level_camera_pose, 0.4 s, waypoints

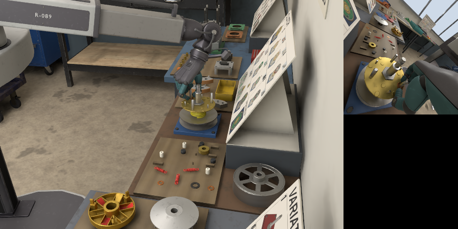R 41 579 1108, 1 100 0, -74 1 -68, 3, tips 18 30 104, 18 63 104, 7 33 72, -7 29 67, -17 31 58. Base. Camera 660, -2 50 87, 100 4 0
R510645527501600500426501432003t500500500i500500500m500500500r500500500l500500500 B500500500

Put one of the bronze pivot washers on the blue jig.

R510642527501600500426501432007t500499500i499507501m500502509r499502508l500500507
